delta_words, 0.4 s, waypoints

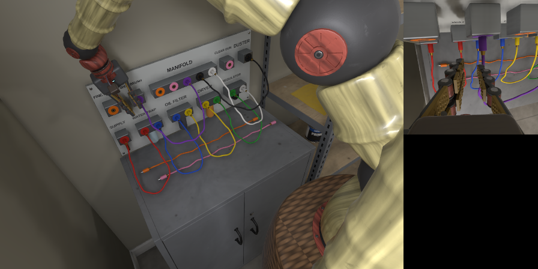R -299 474 678, 14 95 27, 86 -25 45, 23. Base. Camera 781, -8 68 73, 99 11 0

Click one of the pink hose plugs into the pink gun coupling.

R right 152 up 15 away 50 tipnear 2 cw 18 tipleft 3 B500500500
